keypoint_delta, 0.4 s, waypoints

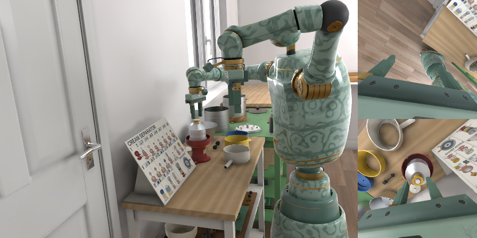R 63 417 1737, 0 100 -1, -71 0 -71, 44. L 165 238 1092, 0 100 0, 0 0 100, 110. Base. Camera 662, -2 24 97, 100 8 0

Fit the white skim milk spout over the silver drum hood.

R544506479505501493492500509 L500500500 B500500500
